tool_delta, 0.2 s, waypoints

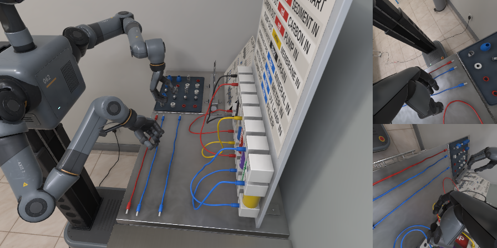R -121 605 560, 61 64 -47, 24 42 88, 10, tips 17 26 107, 25 63 109, 6 44 75, -13 40 67. L -100 597 871, 61 79 -4, 78 -60 18, 29, tips 17 -24 124, 26 -70 125, 6 -70 125, -15 -70 121. Base. Camera 791, -2 67 74, 100 3 0

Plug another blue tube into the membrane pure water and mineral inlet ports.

R516534513508533551499t500501499i500502500m500500500r500500500 L491477506512504480501t500500499i500500500m500500500r500499500 B500500500
